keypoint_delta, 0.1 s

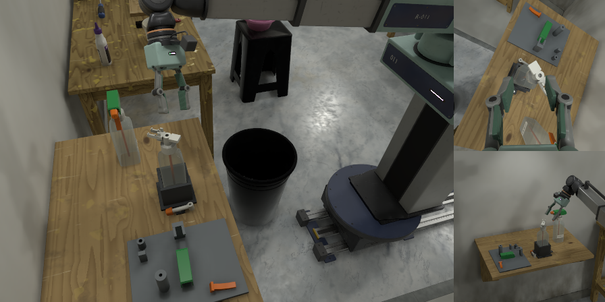R -113 470 593, 15 81 -56, -72 -30 -63, 46. Camera 1543, 1 72 69, 100 -1 0

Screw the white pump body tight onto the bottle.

R496480465490518549506526531
